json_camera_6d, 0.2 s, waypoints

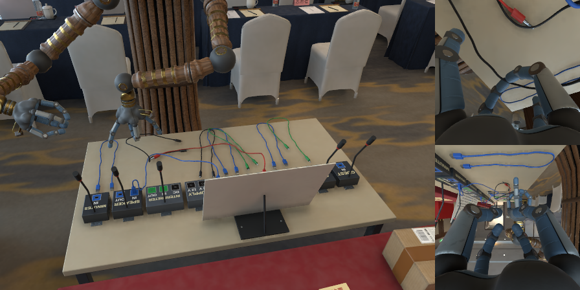R -630 -86 1357, 86 29 42, 20 -95 24, 38, tips 0 -29 179, 29 0 179, 0 29 179, -28 0 179. L -381 -32 1541, 1 80 60, 44 54 -72, 0, tips 0 8 163, 116 0 177, -1 -9 163, -116 0 177. Base. Camera 965, 0 -80 -60
{"right": {"position": [-0.630, -0.086, 1.357], "rotation": [-0.472, 0.124, 0.873, 0.201, -0.949, 0.243], "gripper": 0.038, "thumb": [0.000, -0.029, 0.179], "index": [0.029, 0.000, 0.179], "middle": [0.000, 0.029, 0.179], "ring": [-0.028, 0.000, 0.179]}, "left": {"position": [-0.381, -0.032, 1.541], "rotation": [0.896, -0.271, 0.352, 0.444, 0.538, -0.717], "gripper": 0.000, "thumb": [0.000, 0.008, 0.163], "index": [0.116, 0.000, 0.177], "middle": [-0.001, -0.009, 0.163], "ring": [-0.116, 0.000, 0.177]}, "base": [0.000, 0.000, 0.000]}

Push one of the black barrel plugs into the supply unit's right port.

{"right": {"position": [-0.629, -0.086, 1.357], "rotation": [-0.472, 0.124, 0.873, 0.201, -0.949, 0.243], "gripper": 0.038, "thumb": [0.000, -0.029, 0.179], "index": [0.029, 0.000, 0.179], "middle": [0.000, 0.029, 0.179], "ring": [-0.029, 0.000, 0.178]}, "left": {"position": [-0.395, -0.006, 1.541], "rotation": [0.820, -0.342, 0.459, 0.572, 0.492, -0.656], "gripper": 0.000, "thumb": [0.000, -0.005, 0.152], "index": [0.116, 0.000, 0.176], "middle": [0.000, 0.011, 0.146], "ring": [-0.115, 0.000, 0.177]}, "base": [0.000, 0.000, 0.000]}
